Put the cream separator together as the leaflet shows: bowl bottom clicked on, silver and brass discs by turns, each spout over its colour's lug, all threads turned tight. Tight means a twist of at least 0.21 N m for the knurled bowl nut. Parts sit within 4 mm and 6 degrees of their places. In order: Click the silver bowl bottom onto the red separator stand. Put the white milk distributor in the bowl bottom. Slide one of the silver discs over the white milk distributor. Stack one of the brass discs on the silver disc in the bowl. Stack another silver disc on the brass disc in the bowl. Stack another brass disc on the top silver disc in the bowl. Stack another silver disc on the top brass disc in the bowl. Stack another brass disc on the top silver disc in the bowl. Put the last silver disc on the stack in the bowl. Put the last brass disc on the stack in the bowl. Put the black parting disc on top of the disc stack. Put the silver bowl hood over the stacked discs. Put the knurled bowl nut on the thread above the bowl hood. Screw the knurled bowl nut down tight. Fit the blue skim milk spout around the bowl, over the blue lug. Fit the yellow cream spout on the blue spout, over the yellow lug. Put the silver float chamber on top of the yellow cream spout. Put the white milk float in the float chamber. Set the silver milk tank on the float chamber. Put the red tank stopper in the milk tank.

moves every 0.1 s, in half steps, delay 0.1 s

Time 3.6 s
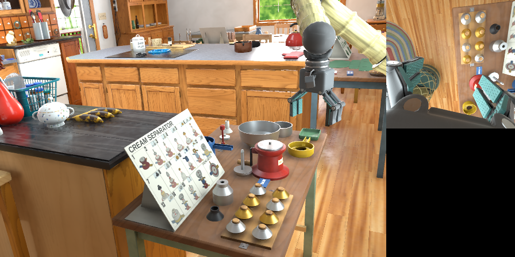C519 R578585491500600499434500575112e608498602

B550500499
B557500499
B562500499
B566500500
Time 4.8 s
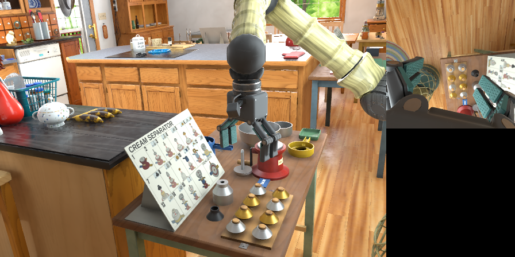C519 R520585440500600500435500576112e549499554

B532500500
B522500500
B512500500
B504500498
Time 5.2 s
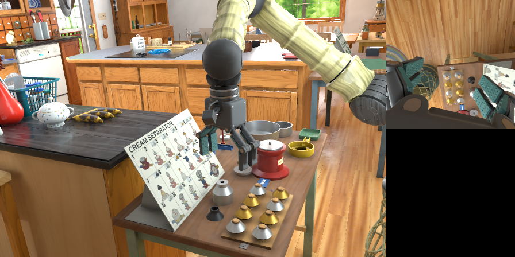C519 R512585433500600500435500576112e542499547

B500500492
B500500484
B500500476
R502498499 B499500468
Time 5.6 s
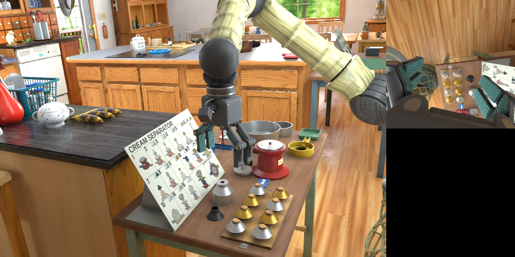C519 R509585441500600500438500579112e544499554

B499500460
B500500452
R500500500 B500500444
B500500438
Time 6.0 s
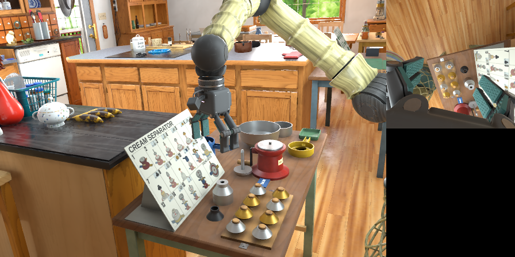C519 R504585467500600500450500586112e555499573

R502498504 B500500433
B500500429
B500500424
B500500420
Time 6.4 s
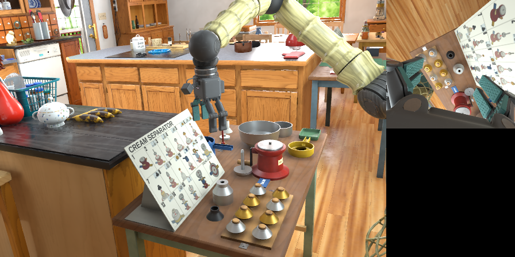C519 R505585506500600499469500595112e576499600

B500500418
B500500417
B500500416
B500500416
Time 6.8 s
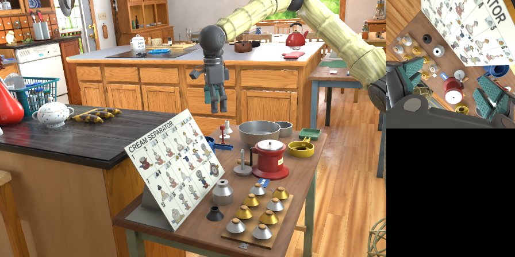C519 R515585551500600499493500600112e608499624

B500500418
B500500420
B500500422
B500500426
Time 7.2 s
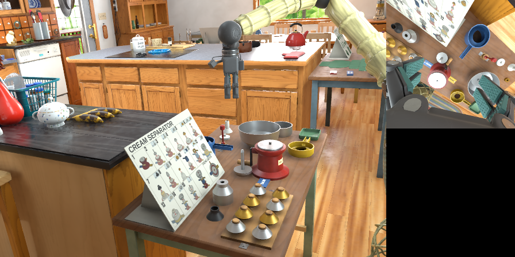C519 R535585590499600500517501598112e643500639

B500500430
B500500436
B500500443
B500500449
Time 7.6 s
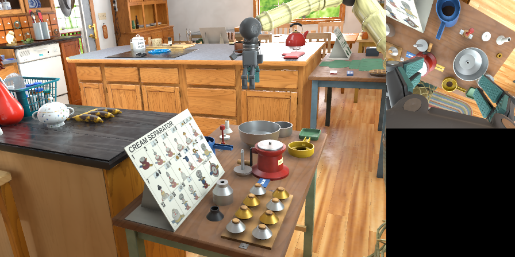C519 R558585618499600500536501593112e673500645

R498500496 B500500455
B500500463
B500500472
R496500497 B500500480
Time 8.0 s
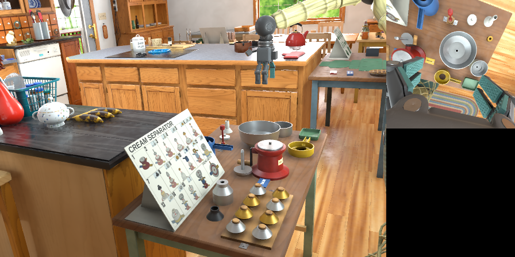C519 R574585632499600500546501589112e691499645

B500500489
R496498497
hold
hold
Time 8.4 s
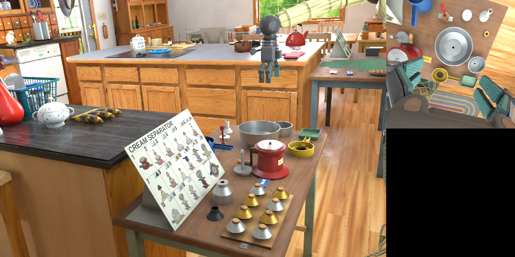C519 R577585634499600500548500588112e694499645

hold
R485506474500492500460
R468514449500484500460
R456526428500474500460e441496489
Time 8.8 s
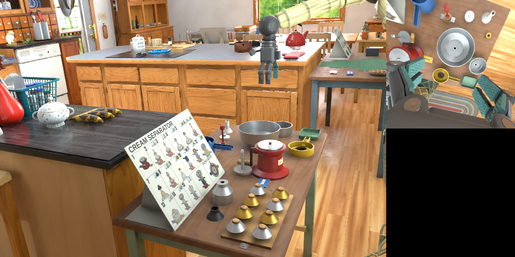C519 R573586628499600500543500590089e689498643

R454538420500466500460e432504493
R454546420500462500466e425506492
R451550419500460500500e421508490
R451550419498460501500e420512488
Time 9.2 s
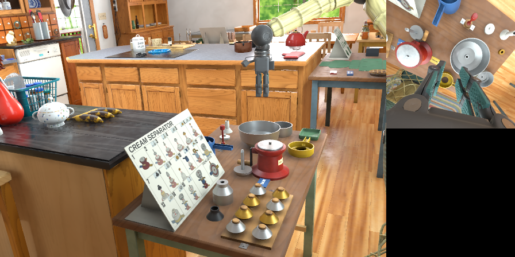C519 R563596611500600500517500599034e673499641

R452548417498462501500e421514485
R453548418498462501500e418516482
R451550419498460501500e416520479
R450550420501460502500e415522477
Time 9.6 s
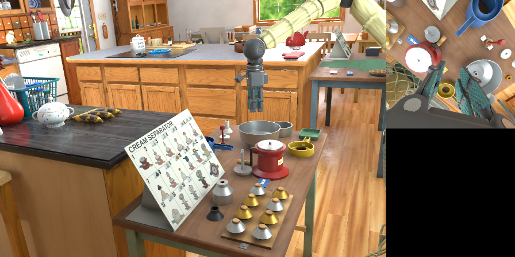C519 R552606594500600500488500599034e655502637

R451552419501462502500e414526475
R454554420498462501500e416528474
R455558426498462501500e421534474
R459564435498464501500e426538476
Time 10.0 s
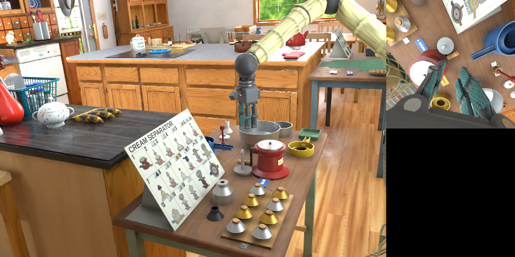C519 R542618577500600500461500592034e636508631

R466566445498466501500e434540479
R478558464499476503500e452532488
R489546483501488502500e471524494
R497526495
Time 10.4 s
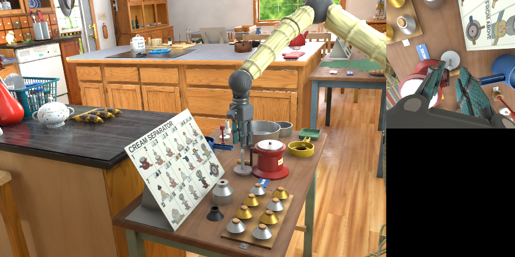C519 R537631569500600500445500583034e625515628

hold
hold
hold
hold
hold
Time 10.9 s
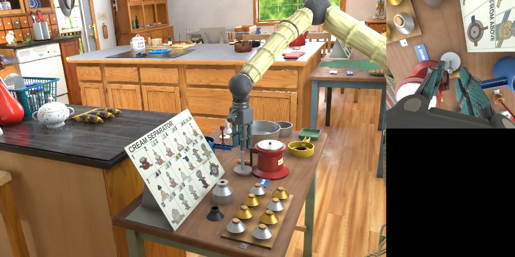C519 R537632569500600500445500583034e624515627

R501502497
R501508497
R499520498
R500534500
R500550500
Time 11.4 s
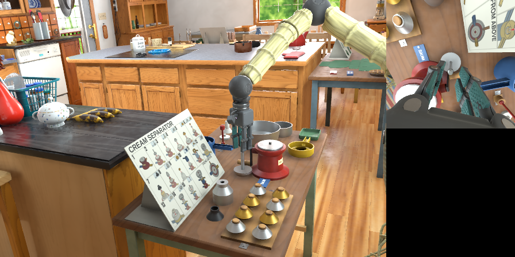C519 R537635568500600500445500583034e622517627

R499558498498500501500e479530503
R500556500e480530505
R501546502e483524502
R500524500e490512498
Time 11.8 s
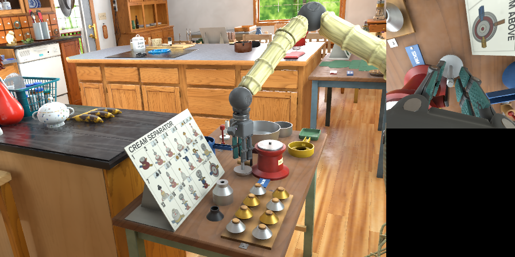C519 R537647569500600500445500583034e618522627

R501508497e497504499
hold
R500500500500500500466
hold
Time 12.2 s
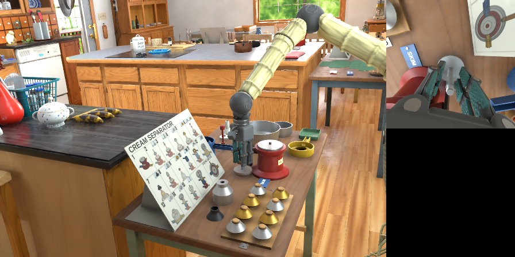C519 R537649568500600500445500583034e618523627

R499500498
hold
hold
R500498500
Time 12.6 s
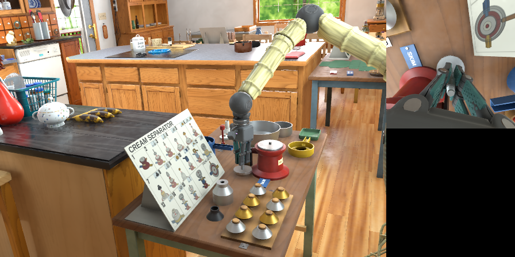C519 R537649568500600500445500583008e617523627

hold
hold
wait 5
R491470491
R481440485e508474489
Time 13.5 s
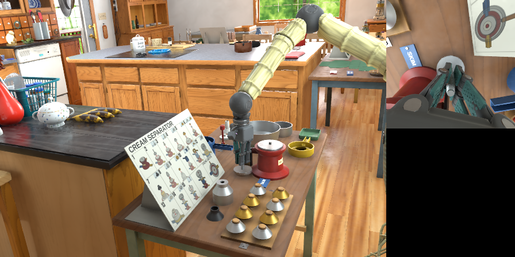C519 R537648568500600500445500583008e618522627

R485414487e519466493
R496400495e531460500
R500392500500494500500e539458503
R506394499500488500500e541462507
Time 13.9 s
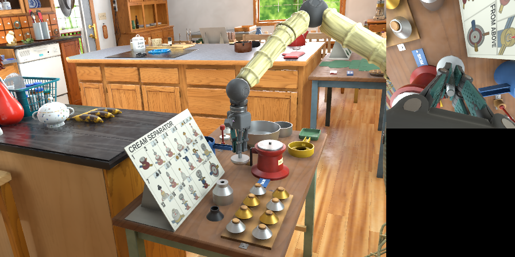C519 R534629566500600500444500583008e624514626

R527404500500484500500e551464513
R551418504500484500500e562464523
R580448509500484500500e571472532
R598476510499484498500e577482538
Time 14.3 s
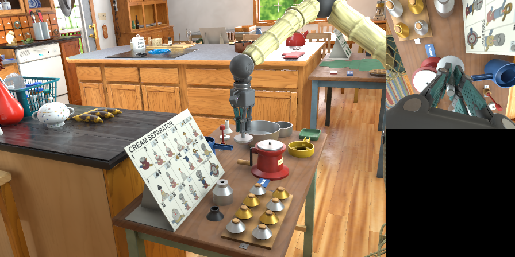C519 R542610567499600500435499576008e637506631

R600500509499484498500e570492537
R588508506501488497500e558498532
R560520504501494497500
R532528502
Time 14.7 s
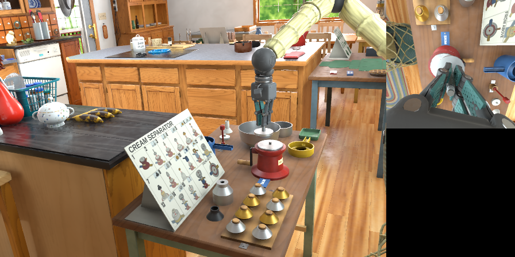C519 R562610568499600500428499569008e649505637

R512522501
R504508500
hold
hold
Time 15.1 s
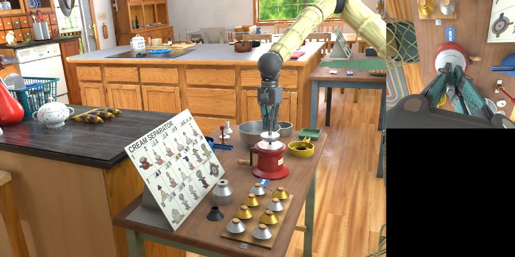C519 R564614569500600500428500569008e649506638

R499508498
R499518498
R500520500
R499514498
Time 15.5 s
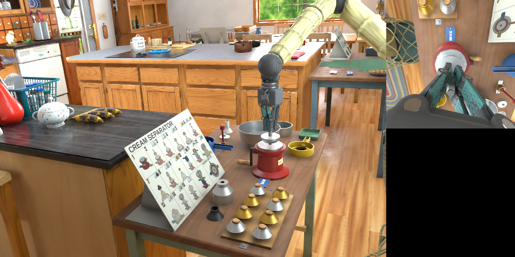C519 R564616569500600500428500569008e648507637

R499512498
R499512498
R500508500
hold
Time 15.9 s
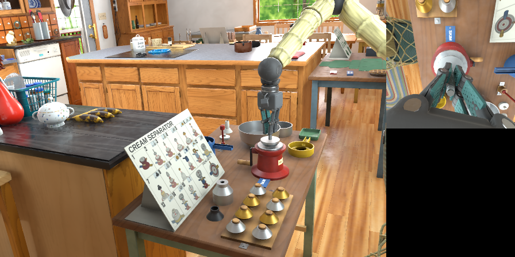C519 R564618569500600500428500569008e647507637

hold
R499508498
R500512500
R500516500
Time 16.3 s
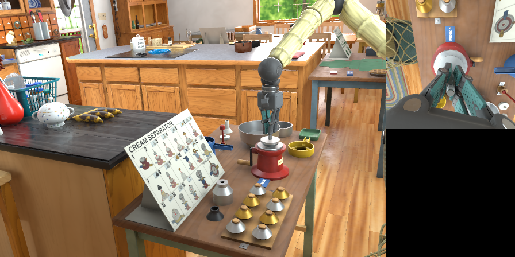C519 R564618569500600500428500569008e647507637

R500518500
hold
hold
R500510500e496510506
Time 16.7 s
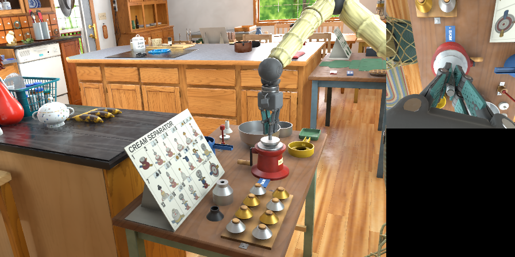C519 R564619569500600500428500569008e647507637

R500506500
R500500500
R500494500
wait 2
R500498500
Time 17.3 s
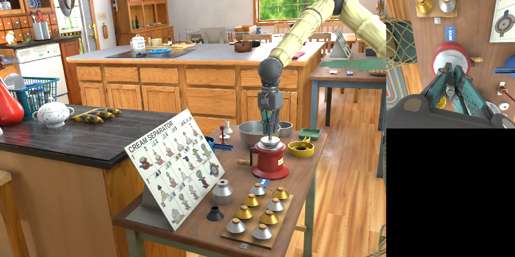C519 R564619569500600500428500569008e647507638

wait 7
R500500500500500500520
hold
hold
hold
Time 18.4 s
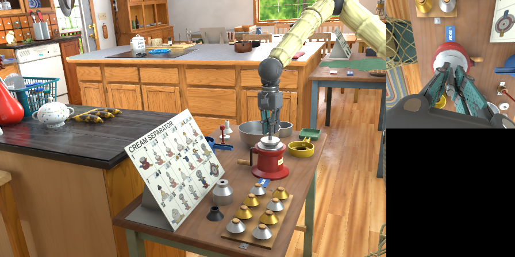C519 R564619569500600500428500569029e647507638

R501492497
R499462498
R500430500e530478498
R500406500500498500500e540474500
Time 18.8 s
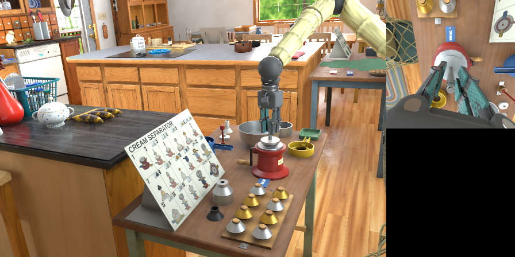C519 R564613569500600500428500569028e651505637

R498398505e542474499
R493404526500496500500e542482504
R487424551500494500510e538496515
R480470577499494498500e527518527
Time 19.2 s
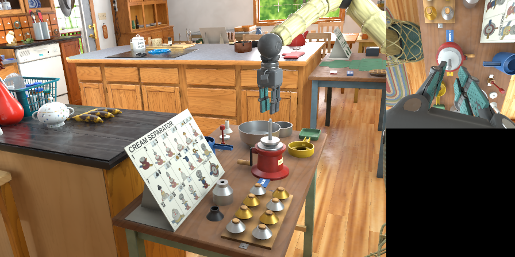C519 R563593573499600500426499568029e660501639

R475514595499494498500e517536534
R472538601500492500500e511544537
R472540601502492499500e508542534
R473538600502494499500e504542531
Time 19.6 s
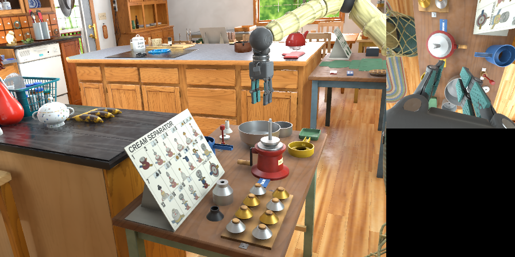C519 R558595593500600499423501564038e663510646

R473540600501494502500e506542530
R474540602501494502500e504540527
R474540602503494501500e501540524
R473540600503494501500
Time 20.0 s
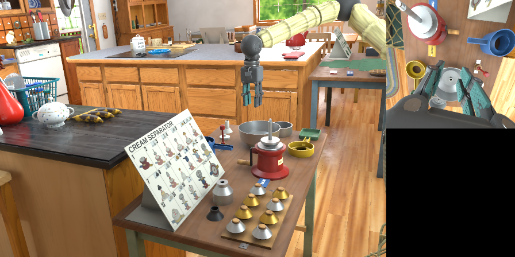C519 R553603615500600499420501560038e664519652

R471540599501492502500
R473540600501492502500
R473540600503494501500e490540516
R473540600503494501500
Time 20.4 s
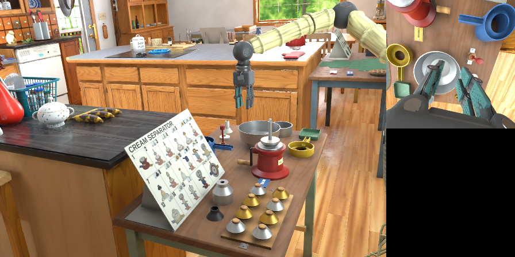C519 R547612636500600499417500556038e662527656

R472540601500494500500
R472540601500494500500
R473540600503494501500e476540510
R473540600503492501500e475542508
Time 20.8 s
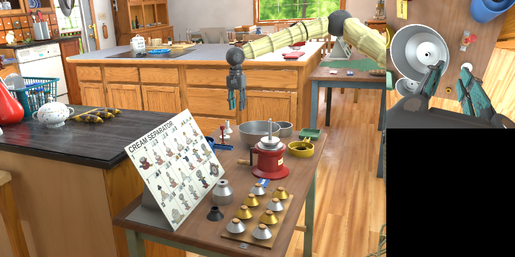C519 R542620658500600499415501552038e658535658

R473540600503492501500e469542504
R471542599503494501500e465546502
R471544595503494501500
R477554580501494502500
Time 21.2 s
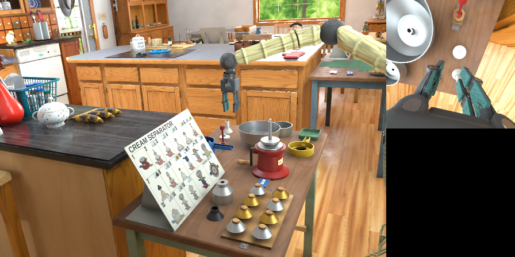C519 R536629680501600499412501548038e650545659

R482560562502494504500
R489558537
R495546513
R498524501503500501500
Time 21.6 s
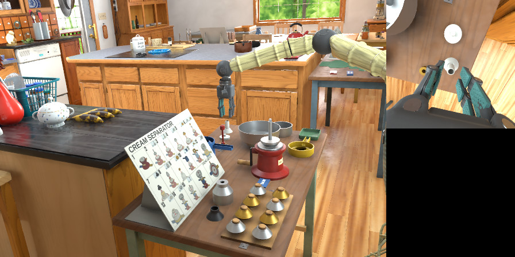C519 R533641691500600499411501545038e645553659

hold
hold
hold
R501504502
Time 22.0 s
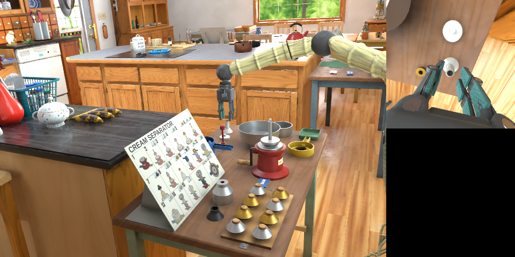C519 R533643691500600500411500545038e645553659

R502508504
R503518501
R502530499e497518504
R499538498e497524504
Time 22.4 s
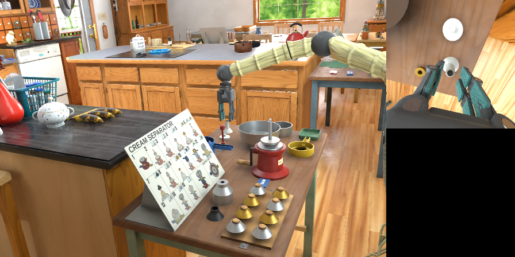C519 R534646692500600500411500545038e644555659

R500538500
R499530498
R499524498
R499512498
